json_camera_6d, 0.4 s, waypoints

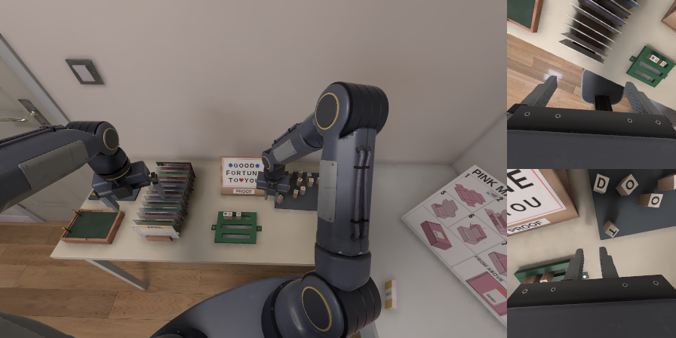R 68 110 824, 0 65 76, 98 14 -12, 25. L -314 86 583, 0 65 76, 94 -26 22, 110. Base. Camera 776, 0 -65 -76
{"right": {"position": [0.068, 0.110, 0.824], "rotation": [0.188, -0.746, 0.639, 0.982, 0.145, -0.120], "gripper": 0.025}, "left": {"position": [-0.314, 0.086, 0.583], "rotation": [-0.335, -0.718, 0.610, 0.942, -0.255, 0.217], "gripper": 0.110}, "base": [0.000, 0.000, 0.000]}

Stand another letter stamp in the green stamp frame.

{"right": {"position": [0.176, 0.081, 0.860], "rotation": [0.325, -0.719, 0.614, 0.946, 0.248, -0.210], "gripper": 0.025}, "left": {"position": [-0.314, 0.086, 0.583], "rotation": [-0.335, -0.719, 0.609, 0.942, -0.254, 0.218], "gripper": 0.110}, "base": [0.000, 0.000, 0.000]}
